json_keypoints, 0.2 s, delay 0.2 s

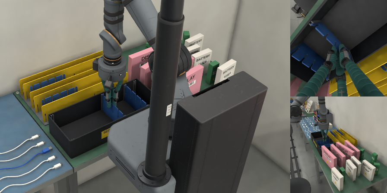R 442 -39 71, 0 0 -100, 0 100 0, 7. Base. Camera -621 689 1187, 59 -49 -64, -60 -80 6
{"arm": {"points": [442.3, -39.5, 191.5, 442.3, -52.6, 71.4, 442.2, -25.3, 71.5]}, "base": [0.0, 0.0, 0.000]}

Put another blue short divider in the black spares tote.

{"arm": {"points": [442.3, -39.7, 192.2, 442.5, -60.4, 72.1, 442.2, -17.8, 72.3]}, "base": [0.0, 0.2, 0.000]}
